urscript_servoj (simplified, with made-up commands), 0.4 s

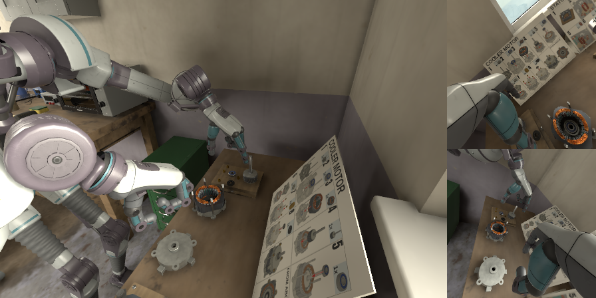R joints 76 54 -52 127 69 -69 9, 592 -107 195, 0 0 -100, 58 82 1, 21, tips 24 29 134, 25 87 136, 8 54 93. L joints 64 49 -40 127 40 -87 41, 650 187 176, 2 5 -100, -98 21 -1, 74, tips 22 7 153, 22 -121 155, 8 -54 93. Torso joints 457. Base. Camera 811 -359 535, -27 82 -51, 96 28 -4
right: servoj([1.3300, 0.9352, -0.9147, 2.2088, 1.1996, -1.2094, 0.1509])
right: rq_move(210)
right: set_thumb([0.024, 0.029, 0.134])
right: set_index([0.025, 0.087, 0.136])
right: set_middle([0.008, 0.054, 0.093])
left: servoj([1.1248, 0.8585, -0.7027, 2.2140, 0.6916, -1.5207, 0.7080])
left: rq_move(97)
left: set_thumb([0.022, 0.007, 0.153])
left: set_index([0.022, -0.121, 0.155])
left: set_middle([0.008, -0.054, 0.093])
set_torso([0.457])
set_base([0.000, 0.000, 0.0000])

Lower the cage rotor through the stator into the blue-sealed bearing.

right: set_thumb([0.024, 0.029, 0.133])
right: set_index([0.025, 0.087, 0.135])
left: servoj([1.1273, 0.9053, -0.6531, 2.1272, 0.7958, -1.4309, 0.5978])
left: rq_move(154)
left: set_thumb([0.022, -0.013, 0.153])
left: set_index([0.021, -0.103, 0.155])
set_base([0.000, 0.000, 0.0002])
